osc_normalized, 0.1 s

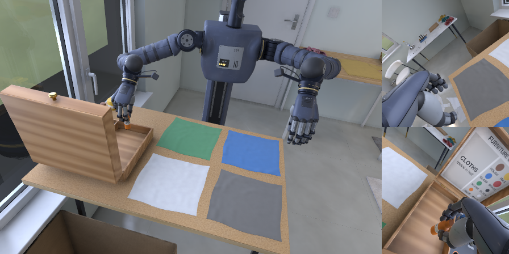R 513 -435 956, 0 0 -100, 97 -26 0, 17, tips 14 31 124, 23 62 125, 6 63 125, -10 43 56, -22 42 51. L 702 160 1083, 0 0 -100, -98 21 0, 56, tips 15 -12 124, 21 -82 126, 4 -82 125, -12 -83 122, -28 -85 109. Base. Camera 1401 -193 1569, -81 2 -58, -4 99 9

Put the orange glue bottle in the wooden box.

[-0.042, -0.099, 0.001, -0.006, 0.001, -0.022, 0.97, 0.000, 0.000, 0.000, 0.000, 0.000, 0.000, 0.000, 0.000, 0.000, 0.000, 0.000, 0.000, 0.000, 0.000, 0.000, 0.000, 0.000, 0.000, 0.000, 0.000, 0.000, -0.16, 0.000, 0.000, 0.000, 0.000, 0.000, 0.000, 0.000, 0.000, 0.000, 0.000, 0.000, 0.000, 0.000, 0.000, 0.000, 0.000, 0.000, 0.000]
